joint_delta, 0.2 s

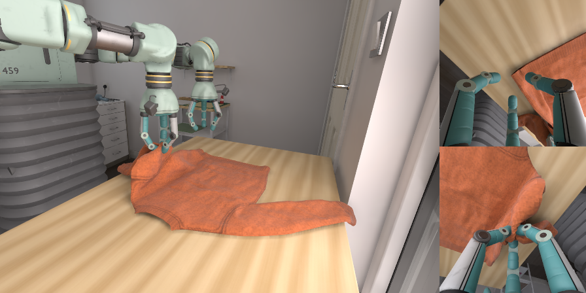R joints 90 2 -94 78 -122 104 45, 508 65 859, 0 0 -100, -100 4 0, 3, tips 0 -7 146, 9 6 146, -9 7 146. L joints 87 54 -86 103 -128 110 13, 496 309 869, 2 0 -100, 100 0 2, 49, tips 0 33 147, 28 -16 147, -28 -16 147. Torso joints 289. Base. Camera 869 -364 1050, -39 86 -32, 90 43 5

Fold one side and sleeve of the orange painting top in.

R500500500500500500500528t500526482i469481472m531481472 L475521514561473464552501i500500500m500500500
